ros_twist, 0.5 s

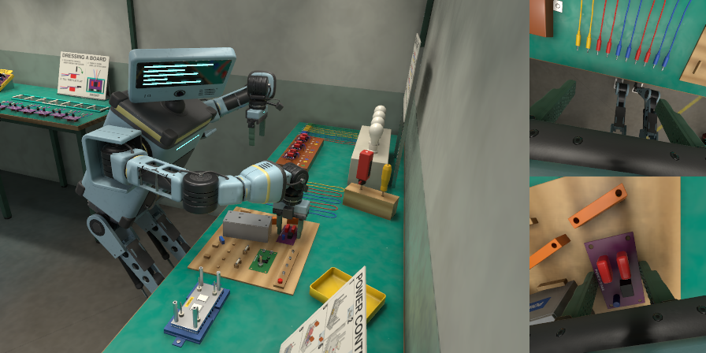R 594 -104 14, 0 0 -100, 100 0 0, 57. L 364 208 211, 1 1 -100, 0 -100 -1, 110. Base. Camera 828 -1160 732, -27 86 -43, 95 31 4

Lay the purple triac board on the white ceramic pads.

right_twist: {linear: {x: -0.020, y: -0.061, z: 0.128}, angular: {x: 0.00, y: 0.00, z: 0.00}}
right_gripper: {position: 0.051}
left_twist: {linear: {x: 0.000, y: 0.000, z: 0.000}, angular: {x: 0.00, y: 0.00, z: 0.00}}
left_gripper: {position: 0.110}
cmd_vel: {linear: {x: 0.000, y: 0.000}, angular: {z: 0.000}}
